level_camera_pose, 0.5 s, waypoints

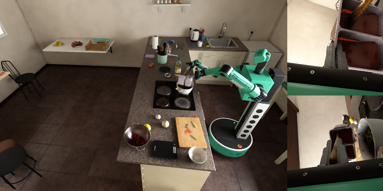R 530 1072 1758, -72 1 -69, 0 100 2, 8. L 511 1042 1510, -93 13 -33, 8 98 16, 3. Base. Camera 1305, -2 65 76, 100 3 0
R632768689428501431500600502008 L628761628407513467508598516003 B500500500

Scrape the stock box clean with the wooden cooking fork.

R636777697428502431501600503000 L628760628406512467507599516000
